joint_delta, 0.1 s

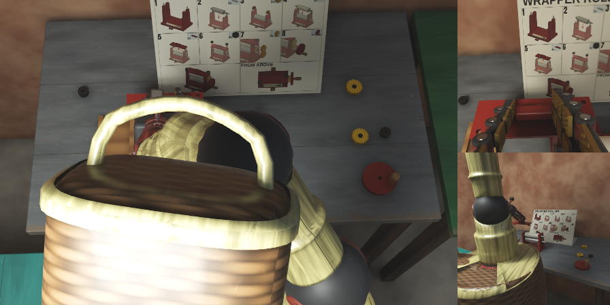R joints -32 -3 35 124 -115 36 -28, 536 144 232, 75 -16 -64, -21 -98 0, 49. Torso joints 246. Base. Camera -95 162 1414, 37 -10 -92, -25 -97 0

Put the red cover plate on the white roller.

R551443523543436487520491
